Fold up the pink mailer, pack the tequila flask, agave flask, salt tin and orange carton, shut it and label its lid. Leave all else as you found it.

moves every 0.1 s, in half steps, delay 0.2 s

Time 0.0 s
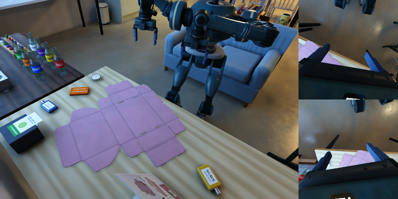C543 R495616498500600499592499460110e481556573 L558622458501600500592499460110e630582444

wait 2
R495500504500502500500
R491498508500504500500
R483498511497506500500
R477498516497510500500e498510525
R474500522497512500500e500510531
R471500524497514500500e498516535
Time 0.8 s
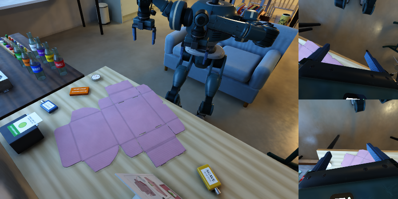C543 R492616500501600498590499456110e480557575 L558622458501600500592499460110e630582444

R469502529496516498500e495524538
R466506531496516495500e495528541
R469510531496516495500e495534541
R472514532498516494500e492542538
R477520532496516493500e492548538
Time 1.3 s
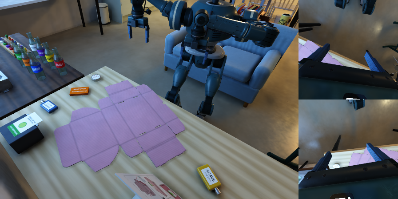C543 R484617508503600494583494444110e479563585 L558622458501600500592499460110e630582444

R483524527495514491500e491552533
R488528520497512490500e489558525
R494532515498508488500e488562513
R501536507499506490500e486564509
R509536498499502490500e485564497
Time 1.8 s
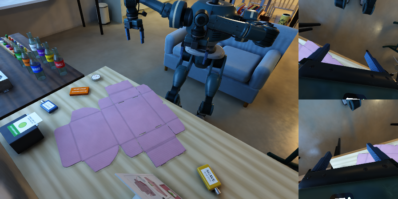C543 R479623515510599489574485434110e477577595 L558622458501600500592499460110e630582444

R518534490499498490500e484564490
R523532484501496492500e482562479
R528530477500494494500
R530526470502490496500e485548460 Le501500502
R533520467502486499500e481542453
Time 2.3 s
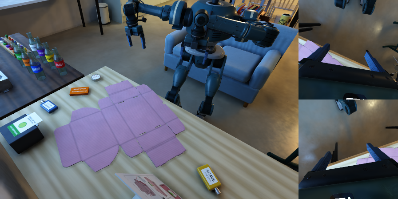C543 R483633512520597489573478435110e472597591 L558622458501600500592499460110e630582444

R532512463501486502500e483530449
R533510465503486503500e486520446
R530504467502484506500e489512447
R530502470502484509500e492508447
R527498470502486512500e493500445
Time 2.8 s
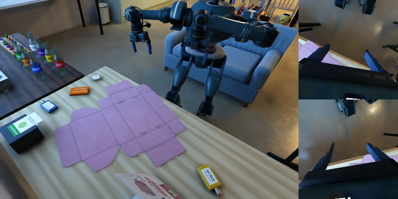C543 R491637504520598493580480444110e469604580 L558622458501600500592499460110e630582444

R524496472503488513500e494494450
R519494476502488512500e497490456
R515494480502488512500e498486463
R513492484502490512500e500486463
R511492485502492512500e500486469
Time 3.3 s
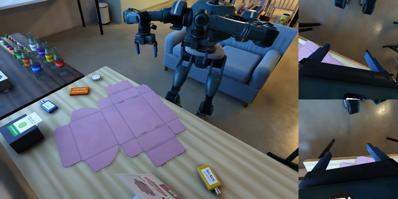C543 R498636496509600498589491455110e467602564 L558622458501600500592499460110e630582444

R508494488501494510500e499488480
R504496492501496507500e500492484
R503496495501498504500e499494490
hold
hold
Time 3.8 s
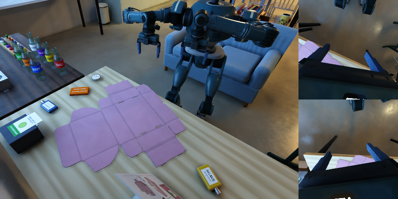C543 R500634493501600499591499459110e467600559 L558622458501600500592499460110e630582444

hold
E507505
E527520
E553538
E569549
E563544
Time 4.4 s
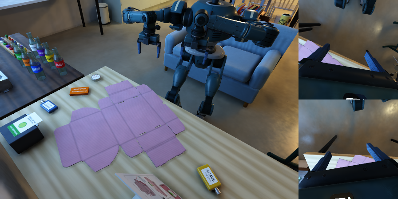C543 R500634493501600499591499459110e467599558 L558622458501600500592499460110e630582444

hold
hold
hold
hold
hold
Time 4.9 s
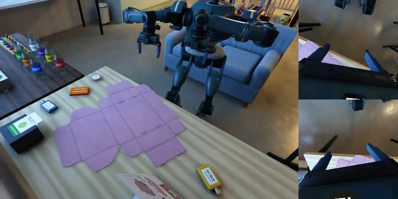C543 R500634493501600499591499459110e467599558 L558622458501600500592499460110e630582444

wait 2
B502501498
B508503492
B519507481
B530510470
B541513459
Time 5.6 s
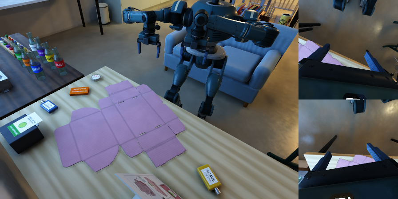C543 R499634493501600499591499459110e467599558 L557622457501600499591499459110e629582443

B549516451
B556518444
B560519441
B562519439
B562519438
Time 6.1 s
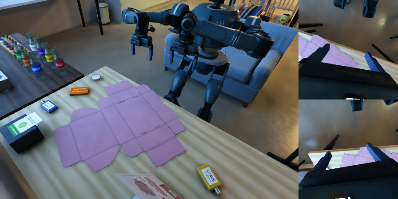C543 R488634486500600499583499445110e467599556 L539622442501600499584499445110e608582416

B560519439
B555518444
B549516451
B541513459
B531510468
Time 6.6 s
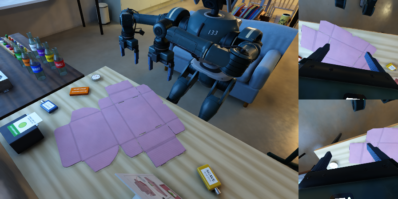C543 R470634480500600499568499427110e465599552 L510622425501600499569499428110e571582384

B520507479
B509503491
hold
hold
hold
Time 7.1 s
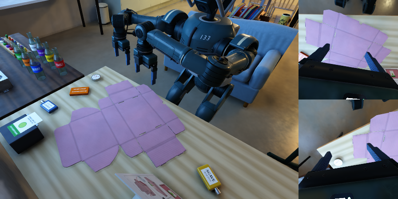C543 R461634478500600499561499420110e464599551 L495622419501600499561499421110e552582373

hold
R486506473500502500460 L497516456500502500460
R472514449500502500460 L494534412500504500460
R467518437502502501460 L490542392500504500460
R466518441502504501460 L491540394500506500460
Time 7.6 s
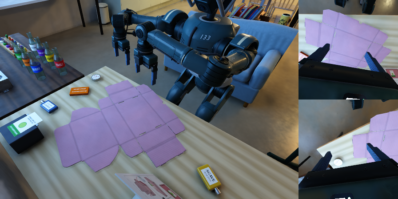C543 R460634477500600499560499420105e463600549 L496623417500600499561499420109e554583372

R463518444500506500460 L491538397500506500460
R460520444500508500460 L491538397500506500460
R460524444499508502460 L491540394497504500460
R463528447499508502460 L492540396497504500460
R462532448500506503460 L492540396500506500460
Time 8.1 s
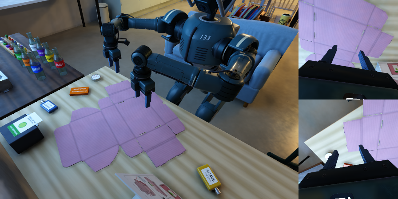C543 R449640459501600500556500417055e458602530 L492635385501600500556500417059e564592362

R464534450502506501460 L492542396500506500460
R465534448500504500467 L495546398499506502464
R468536448499502502500 L497546399499506502500
R468536448499502502500 L500548402
R470534452 L501548410498502499500
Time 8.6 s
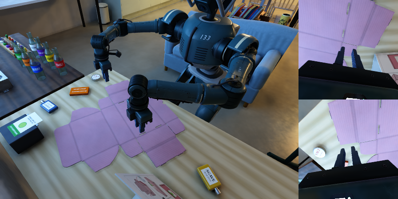C543 R440648446501600501551500414015e457605518 L490645360500600501552500415018e565596361

R483522470 L501532444
hold
hold
L499498502499500502500
hold
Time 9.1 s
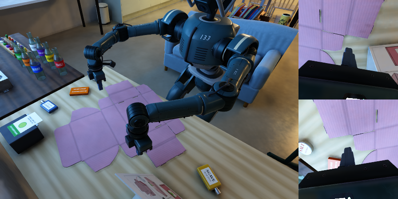C543 R434655436501600500551500414000e458607507 L490654341501600501551500414000e562600363

hold
hold
hold
L499500502
hold
L499500502
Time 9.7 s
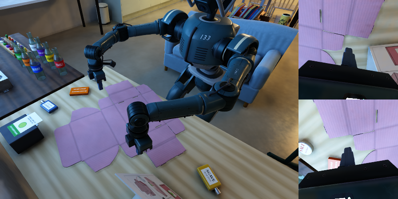C543 R434655437500600500551500414000e458607507 L490654342500600500551500414000e562600363

hold
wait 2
R500536497 L503536500
R501570498 L506568499
R501570498 L503568500
R501544498 L499542502
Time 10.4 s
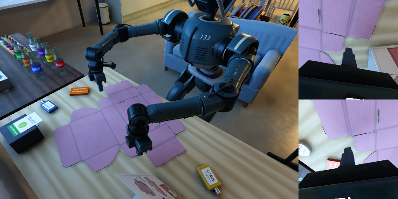C543 R435662436500600500550500414000e459610507 L491662342500600500551500414000e563604363

R503526497 L499526502
R504516495 L497518503
R509516486 L493514512
R515516476 L487514523
R516516474 L484514526
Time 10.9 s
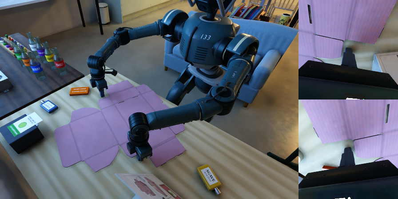C543 R435667436500600500550500414000e459613507 L491667342500600499551500414000e562607363

hold
R510516485
hold
hold
hold
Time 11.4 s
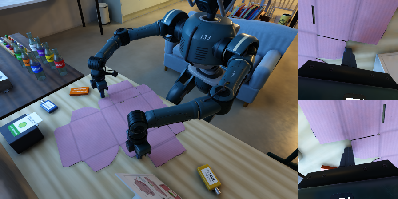C543 R435667434499600501550502413000e460612504 L490667344500600498551498414000e561607364

R509506489 L494504511
R506496492 L494494508
R504486495 L496484505
R504474495 L496474505
R504468493 L495470506
R505470491 L494470511
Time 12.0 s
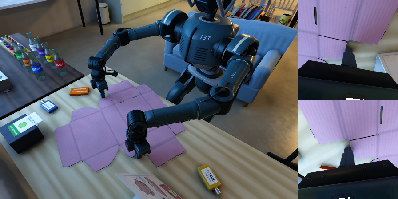C543 R436667433500600501550501414000e459612504 L489666344501600499551499414000e561606364

R506472489 L493472512
R506478489 L494478511
R499500502 L501500498
R493522515 L509522486
R492538516 L510538485
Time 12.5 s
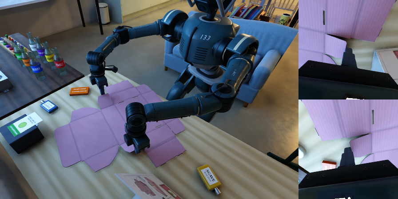C543 R437659432500600501550501414000e459609503 L488659346500600499551499414000e561603364

R495542509 L505542491
R501530498 L499528502
R505510491 L494510511
R506488487 L494486511
R506472489 L494472508
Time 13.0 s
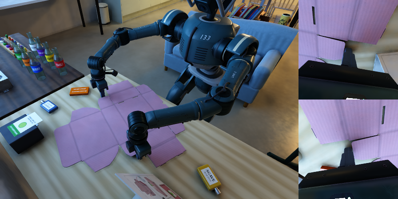C543 R436667434500600500550500414000e459612505 L490667344500600500551500414000e562607364

R509464486 L490466512
R511466483 L488466518
R513468477 L485468524
R517468470 L482470532
R522470461 L477472538
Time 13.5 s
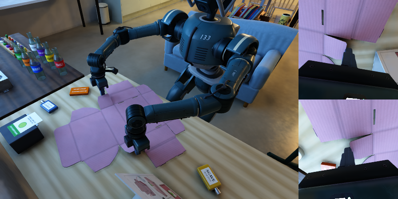C543 R437661432500600501550501413000e459610503 L488660346501600499551499414000e561603364

R527476455 L472478547
R531492446494500498500 L466492555506502502500
R533506444493500496500 L466504555509502505500
R532508448491500495500 L470508553509500505500
R529512452491500495500 L472514550509500505500
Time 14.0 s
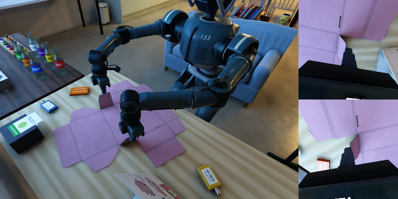C543 R443654422500600499550499413000e461606495 L482653355500600500551500414000e557600367

R523524459491500495500 L476524542509500505500
R519532467491500495500 L479532535509500505500
R515540476491500495500 L485540524509500505500
R511542483494498495500 L492542516506500505500
R506536492 L496536507503500503500
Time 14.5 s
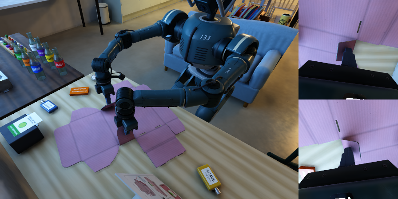C543 R450660410505599490550489414000e464611487 L475659368495599509550511414000e553605371

R503528497498500499500 L499528502
R500516500 L499516502
R500514500 L500512500
hold
hold
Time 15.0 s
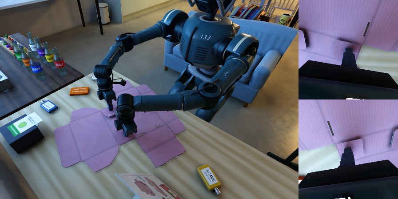C543 R451666408507599488550486415000e465613487 L474665370493599512550514414000e553608371

R499486502503500500500 L501484498
R498454506506500502500 L504452495497500497500
R498416522508500506500 L517416488491500495500
R503402544512500507500 L540402483488500493500
R517414568514500509500 L568412483486500491500
R536436586512500507500 L593436488488500493500
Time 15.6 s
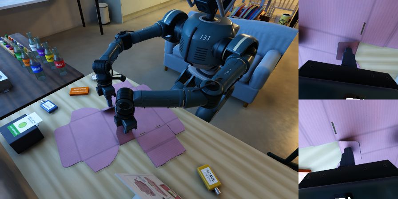C543 R451654411504600492551491414000e463606489 L477653368496600507550509414000e556600368

R546464602 L610464492
R551488606504500501500 L616488494
R552506607 L620504495500500497500e609496458
R555512604 L619514496
R560522603 L618522504
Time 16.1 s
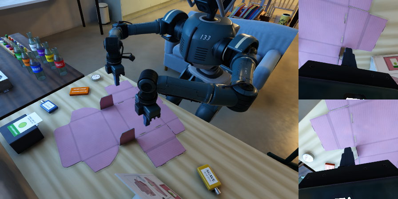C543 R460642433499600499551500414000e458603507 L501641366499600500550500414000e575596356

R564532596 L613532510
R570546585 L607546520
R568556571 L595556526
R546570542 L559570520
R517578514 L522578508
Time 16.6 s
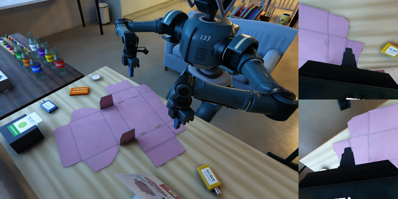C543 R477649459499600500551500414000e458608531 L532649367500600499550499414000e605598350

R502566501500500497500e506520508 L502566501
R500546500 L499546502
R501526498 L497526503
R504516495 L496518505
R509508486 L491508514
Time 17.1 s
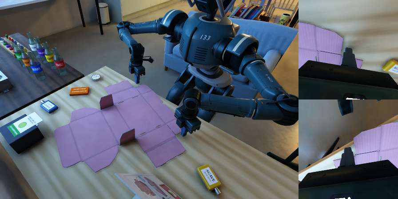C543 R483666465500600500551500414000e460614536 L539665370500600500551500414000e611604351

R513506477 L489502520
R512506479 L490502515
R509506486 L495500506
hold
hold
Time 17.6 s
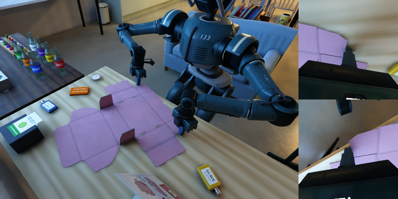C543 R484668462499600501550501414000e460615533 L537668373501600499551499414000e608605351

L497504503
L497506503
L497508503
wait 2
R506500492 L496500505
R505494494 L496492505
R505484491 L495482506
R505474491 L495472509
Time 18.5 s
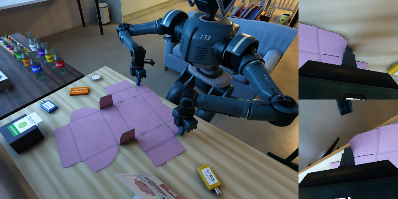C543 R484668462499600501550502414000e460615532 L537668373501600499551499414000e608605351

R506470489 L494470511
R507470488 L493472512
R509472486 L491474514
R507478488 L493480512
R500500500 L500502500
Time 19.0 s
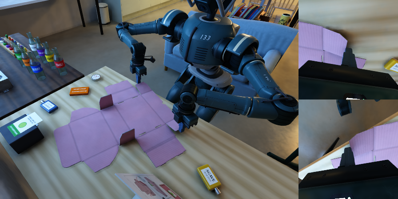C543 R485662461499600501550501414000e459613531 L537661373501600499551498414000e607603350

R493524512 L507524488
R491540514 L509540486
R496542507 L505542494502500501500
R501528498 L500528503
R505508491 L495508509e493498499
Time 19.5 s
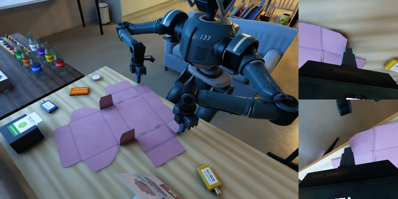C543 R484665463500600500551500414000e460615534 L538665372500600500551500414000e609605351

R505486491 L494488511e494488498
R506472489 L493472512
R510466485 L490466515
R512468479 L488468518
R515468476 L485470524
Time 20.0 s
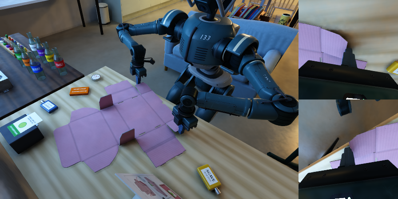C543 R485665462500600501550501414000e460615532 L537664373500600499551499414000e608604350

R517470470 L482470532
R522472461 L478472539
R527476455 L473478545
R530492447495500496500 L470494553506502502500
R531500446493500496500 L467498553509500505500
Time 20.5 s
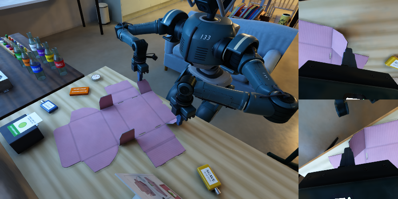C543 R488655456499600501550501414000e458612523 L534655379500600499551499414000e603601350

R532506448491500495500 L470506553509500505500
R529514452491500495500 L472514547509500505500
R524524458491500495500 L476524542509500505500
R521532465491500495500 L479532535509500505500
R513538477491500495500 L485538524509500505500
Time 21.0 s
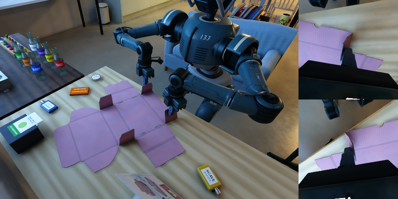C543 R496656442503600495550494414000e459614510 L526655392497600505550506414000e592602351

R510540485491500495500 L492540516509500505500
R506536492 L496536507
R503528497 L499528504
R501518498 L499516502e497498500
R500512500 L500510500e501496498
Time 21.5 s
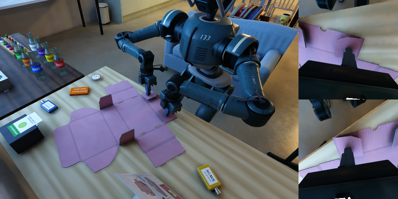C543 R499665436507599488550486414000e461620508 L522665399493599512550514415000e590608352

hold
hold
hold
R497484500503500500540 L497482497498500499540
R492454501506500502540 L497452495497500497540
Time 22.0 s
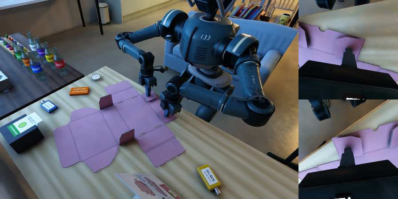C543 R499666436507599488550486414000e461621508 L522666399493599512550514415000e589608352

R482422500509508505540 L503420497491492495540
R474414500511518506540 L512412504489478491540
R468432492511536506540e496450476 L511430512492458491540
R469458485510554503538e498462480 L509458518495442493500
R466476478509564502500e498454483 L508474525495432493500
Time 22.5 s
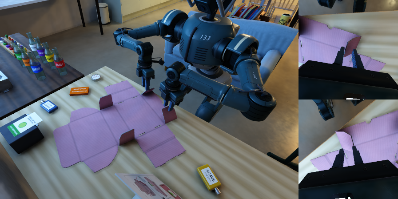C543 R494649436502600495537494407035e459610503 L524648399497600505565505424034e586599353

R466484472506564502500e502464478 L506478533497430495500
R463492470503564503500e504478480 L507480545498430496500
R463500467502564501500e505494481 L509484556500430497500e462478515
R461510466502564501500 L510490567500432497500e454480519
R459518464499564502500 L511494576501432498500e450478524
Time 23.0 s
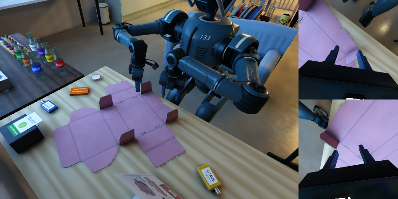C543 R486645429500600500484500401064e460603499 L526643408500600500596501472056e580594354

R461522463499564502500 L511498579501430498500e446480528
R461524463499564502500 L507498580501430498500e439486533
R465528467499562502500 L497502586503440500500e432488542
R469536472499560502500 L485506591503450500500
R476560478499542502500 L465514600500470500500
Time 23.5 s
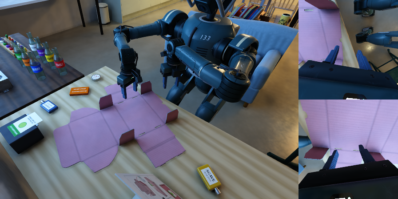C543 R475650419500600501430501429064e462605493 L528641429500600500594500534056e565589362

R484578482499522502500 L448526605
R493576489 L449558585
R498558496 L456580557
R500532497 L462560521
R500520500 L467524493
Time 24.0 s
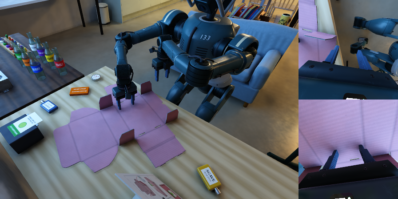C543 R470667414500600500413500450064e464612489 L517651453501600499586500551056e543590381

L470494480501500506500
L471478482496500512500
L467472481492500516500
L461476476488500518500
L456482472487500523500
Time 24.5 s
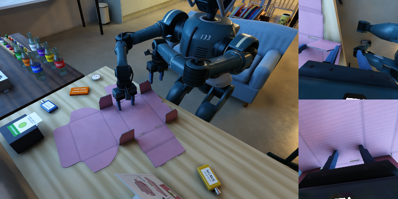C543 R470667414500600500414500450064e464613489 L509652452493600496586508550055e541591384

L453488469485500524500
L451496468485500524500
L453504469485500524500
L456510472487500523500
L462514471489500520500
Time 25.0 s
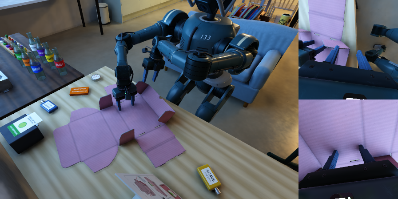C543 R470667414500600500414500450064e464613489 L499649446474596485582529548055e541586385

L480512458496500512500
L501510439505500507500
L515516419526500503500
L519522407544502500500
L520526403553506492500e637550389
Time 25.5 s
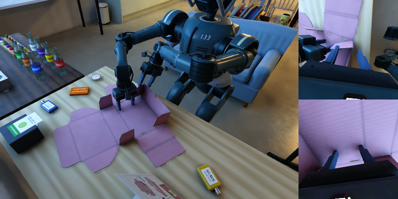C543 R470667414500600500414500450064e464613489 L494650435461591484578542547056e545586380

L518528409555510486500
L508522427548510482500
L500516449535512482500
L497510472520508488500
L497506487
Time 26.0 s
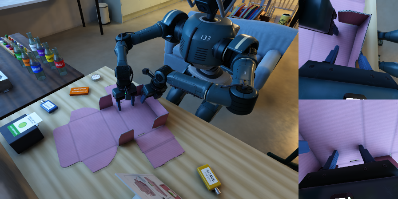C543 R470667414500600499413500450064e464613489 L498656414472592529584509554056e574598357

hold
hold
hold
hold
L501502498501502496460
L503504500502504494460
